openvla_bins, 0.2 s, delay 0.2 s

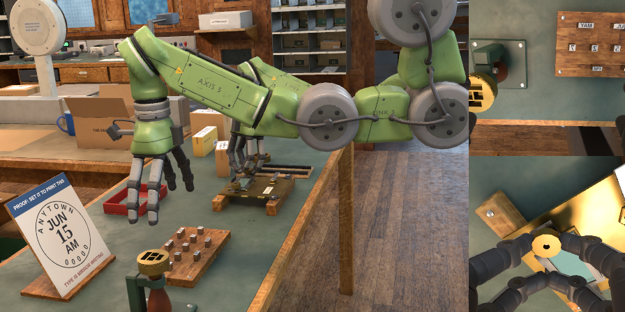R 25 35 1440, -10 98 17, 64 19 -75, 18, tips 19 -17 146, 18 17 146, -18 6 143, -18 -6 143. L -125 77 944, 7 95 30, 33 -31 89, 126, tips 18 74 147, 18 -74 147, -18 -74 147, -18 74 147. Base. Camera 535, -7 -95 -30

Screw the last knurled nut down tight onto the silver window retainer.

128 126 133 134 213 154 6 128 127 128 128 128 128 128 128 128 128 128 128 128 128 128 128 128 128 255 128 128 128 128 128 128 128 128 128 128 128 128 128 128 128
